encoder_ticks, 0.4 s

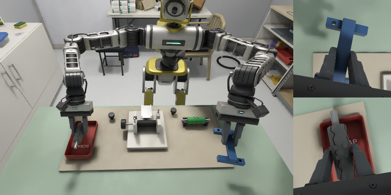R joints 95 66 -94 89 -98 62 19, 565 -387 924, 50 4 -87, 10 -100 1, 35. L joints 101 26 -85 67 -101 78 35, 644 145 1030, 49 -7 -87, -13 -99 0, 21. Torso joints 336. Camera 931 -114 1498, -71 -2 -71, -4 100 2
3132,2804,977,3060,933,2756,2267,35,3200,2341,1080,2812,896,2939,2444,21,336

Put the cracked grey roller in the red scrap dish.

3113,2808,973,3059,921,2730,2284,0,3200,2342,1080,2814,896,2939,2445,0,336
